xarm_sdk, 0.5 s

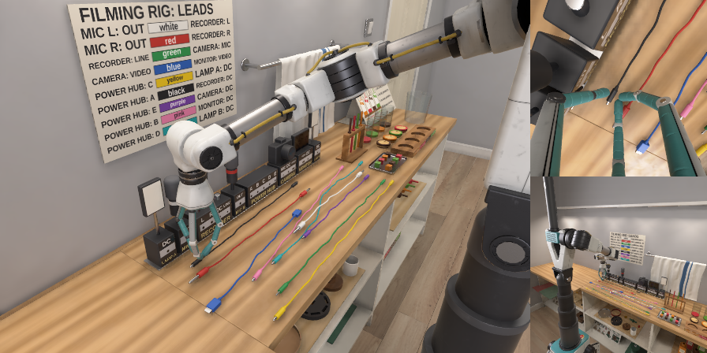R 579 92 34, 0 0 -100, -100 -3 0, 13, tips 0 -24 199, 6 3 200, -6 3 200. Base. Camera 48 555 600, 52 -72 -46, -81 -59 0
arm.set_servo_cartesian([578.5, 91.9, 34.2, 179.9, 0.2, -88.4])
arm.set_gripper_position(62)
arm.move_thumb(0.0, -24.3, 199.4)
arm.move_index(6.2, 3.3, 199.7)
arm.move_middle(-6.2, 3.3, 199.7)
base.move(0.0, 0.0, 0.0)

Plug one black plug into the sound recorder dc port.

arm.set_servo_cartesian([578.9, 91.9, 7.9, 180.0, 0.2, -88.4])
arm.move_thumb(0.0, -25.9, 200.2)
arm.move_index(5.7, 3.0, 199.6)
arm.move_middle(-5.7, 3.0, 199.6)
base.move(0.0, 0.1, 0.0)
